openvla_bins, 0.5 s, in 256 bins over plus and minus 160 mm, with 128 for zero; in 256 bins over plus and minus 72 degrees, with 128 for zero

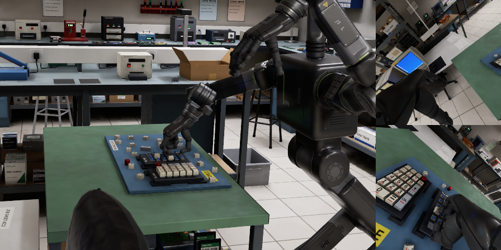R -39 103 1776, 3 97 26, -96 10 -26, 13, tips 18 27 106, 18 66 107, 7 43 74, -10 40 66, -21 39 59. L 162 -128 1229, -4 97 25, 96 -3 27, 96, tips 15 12 123, 21 -106 124, 4 -106 125, -13 -107 122, -28 -104 102. Base. Camera 589, 4 -97 -25

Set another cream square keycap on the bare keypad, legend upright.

43 118 166 127 162 135 30 128 127 129 128 127 128 128 128 129 128 128 129 128 128 128 126 128 128 128 128 128 255 128 128 128 128 128 128 128 128 128 128 128 128 128 128 128 128 128 128
